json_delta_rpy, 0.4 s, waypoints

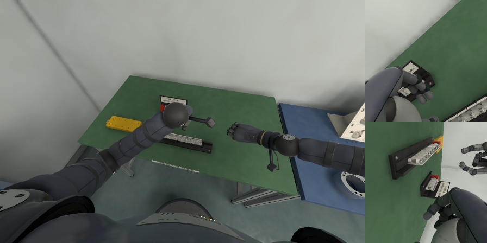R 494 -201 111, 76 6 -64, -7 100 0, 25, tips 15 19 124, 15 74 125, 7 44 74, -10 40 66, -22 39 59. L 465 35 165, 2 4 -100, -99 12 -2, 26, tips 15 -26 125, 23 -67 125, 7 -67 125, -10 -40 66, -21 -39 60. Base. Head 7 54. Camera 123 8 652, 59 7 -81, 12 -99 0

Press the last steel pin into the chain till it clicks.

{"right": {"position": {"x": 0.0, "y": -0.1, "z": -0.1}, "thumb": {"thumb_x": -0.1, "thumb_y": 0.3, "thumb_z": 0.1}, "index": {"index_x": 0.0, "index_y": 0.7, "index_z": 0.1}, "middle": {"middle_x": 0.0, "middle_y": -0.1, "middle_z": -0.7}, "ring": {"ring_x": 0.0, "ring_y": 0.1, "ring_z": -0.5}, "little": {"little_x": 0.2, "little_y": 0.0, "little_z": 0.0}}, "left": {"position": {"x": 3.0, "y": 7.4, "z": -9.4}, "rotation": {"roll": 0.1, "pitch": 0.1, "yaw": 0.0}, "thumb": {"thumb_x": 0.2, "thumb_y": -0.5, "thumb_z": 0.4}, "index": {"index_x": 0.0, "index_y": -0.2, "index_z": 0.0}, "middle": {"middle_x": 0.0, "middle_y": 0.2, "middle_z": -0.1}, "ring": {"ring_x": 0.0, "ring_y": 0.0, "ring_z": 0.1}, "little": {"little_x": 0.2, "little_y": 0.0, "little_z": 0.1}}}
